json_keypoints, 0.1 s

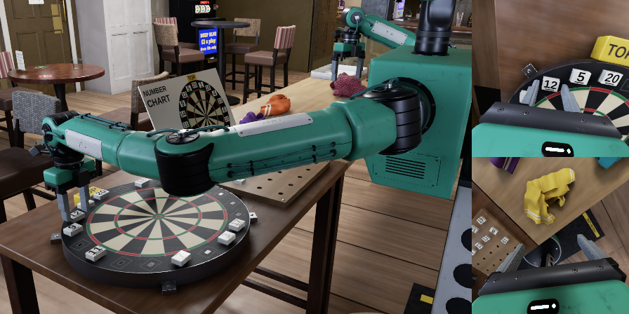R 393 -479 256, -1 0 -100, -48 -88 0, 110. L 725 501 43, 0 0 -100, 2 -100 0, 46. Base. Camera -65 1085 545, 47 -80 -37, -86 -52 2
{"right": {"points": [393.9, -479.3, 375.6, 424.3, -422.1, 255.5, 362.0, -536.2, 255.6]}, "left": {"points": [725.3, 501.4, 162.5, 725.5, 468.3, 42.5, 724.2, 534.4, 42.5]}, "base": [0.0, 0.0, 0.000]}

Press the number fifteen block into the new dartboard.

{"left": {"points": [721.9, 489.7, 184.9, 721.7, 456.6, 64.9, 721.2, 522.7, 64.9]}, "base": [0.0, 0.1, 0.000]}
